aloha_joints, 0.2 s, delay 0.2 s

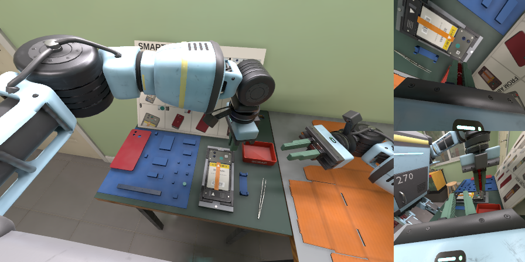R joints 87 54 -65 85 -19 81 -97, 477 -191 112, -32 95 0, 95 32 0, 20. L joints 131 2 -100 81 99 -82 3, 509 -54 70, 0 0 -100, 96 27 0, 10. Torso joints 309. Base. Head 9 49. Camera 221 12 444, 65 10 -75, 15 -99 0
[2.282, 0.043, -1.745, 1.408, 1.726, -1.425, 0.044, 0.09, 1.518, 0.943, -1.135, 1.487, -0.331, 1.414, -1.697, 0.18, 0.309, 0.000, 0.000, 0.000, 0.152, 0.848]

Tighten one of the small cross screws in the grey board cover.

[2.256, 0.048, -1.712, 1.410, 1.697, -1.456, -0.906, 0.00, 1.521, 0.944, -1.134, 1.490, -0.330, 1.413, -1.693, 0.18, 0.307, 0.000, 0.000, 0.000, 0.153, 0.848]
